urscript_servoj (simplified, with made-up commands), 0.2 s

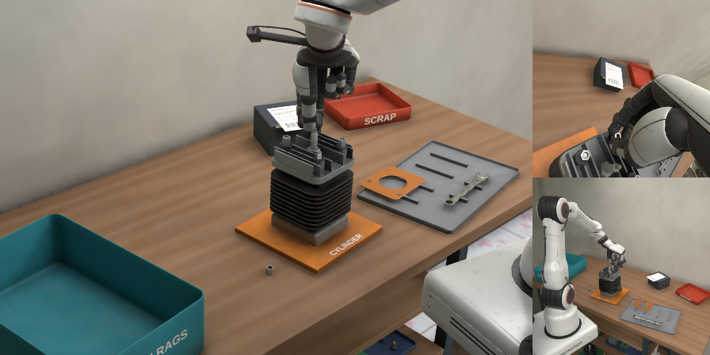R joints -31 4 117 -60 61 76, 548 167 208, -1 0 -100, 82 -58 -1, 1, tips 21 55 176, 34 78 178, 8 76 177, -14 58 83, -30 58 75. Torso joints 508. Base. Camera -661 964 904, 75 -44 -49, -49 -87 2
servoj([-0.5475, 0.0616, 2.0492, -1.0518, 1.0681, 1.3204])
rq_move(254)
set_thumb([0.021, 0.055, 0.176])
set_index([0.034, 0.078, 0.178])
set_middle([0.008, 0.076, 0.177])
set_ring([-0.014, 0.058, 0.083])
set_little([-0.030, 0.058, 0.075])
set_torso([0.508])
set_base([0.000, 0.000, 0.0000])

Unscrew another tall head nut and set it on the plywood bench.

servoj([-0.4690, -0.0391, 2.1606, -0.9336, 0.7498, 1.0719])
rq_move(255)
set_thumb([0.022, 0.065, 0.173])
set_index([0.032, 0.072, 0.176])
set_middle([0.008, 0.073, 0.176])
set_ring([-0.015, 0.059, 0.081])
set_little([-0.030, 0.059, 0.072])
set_base([0.000, 0.000, 0.0002])
